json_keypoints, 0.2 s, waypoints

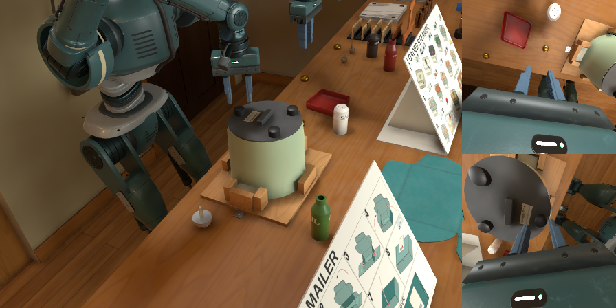R 375 -30 224, 0 1 -100, -88 -48 0, 38. L 427 268 255, -1 1 -100, 0 -100 -1, 30. Base. Camera 882 -836 761, -45 66 -60, 86 50 -10
{"right": {"points": [374.6, -30.9, 343.6, 399.9, -16.4, 223.6, 349.2, -44.0, 223.5]}, "left": {"points": [428.0, 267.3, 375.1, 426.8, 242.9, 254.9, 426.8, 293.3, 255.3]}, "base": [0.0, 0.0, 0.000]}

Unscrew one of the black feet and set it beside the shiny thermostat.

{"right": {"points": [375.1, -28.7, 336.6, 402.5, -18.6, 216.6, 347.8, -37.5, 216.5]}, "left": {"points": [426.6, 268.0, 375.3, 426.7, 242.7, 255.3, 426.7, 293.2, 255.3]}, "base": [-0.7, 0.1, 0.000]}
